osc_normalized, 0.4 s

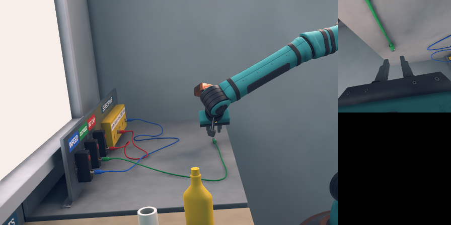R 570 98 59, 25 -69 -68, 94 35 0, 31. Camera 123 1679 507, 36 -91 -22, -93 -35 -10

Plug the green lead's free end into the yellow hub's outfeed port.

[0.002, -0.015, -0.033, 0.000, 0.000, 0.000, 0.45]
